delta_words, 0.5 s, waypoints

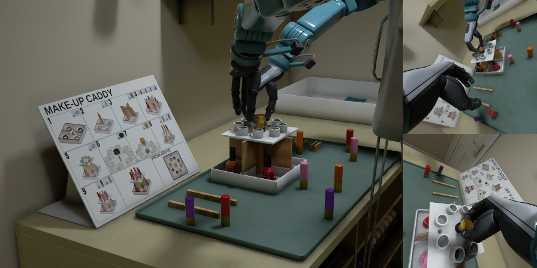R 143 388 1453, 0 100 1, -97 1 -25, 22, tips 13 28 124, 24 64 126, 6 65 125. L 87 303 1181, 0 100 0, 21 0 -98, 42, tips 15 -18 124, 23 -75 126, 6 -75 125. Base. Camera 562, -1 28 96, 100 2 0

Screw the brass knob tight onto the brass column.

R left 1 near 1 cw 62 close 15t505515496i498491498m500494498 L right 0 open 1t500500500m500500500
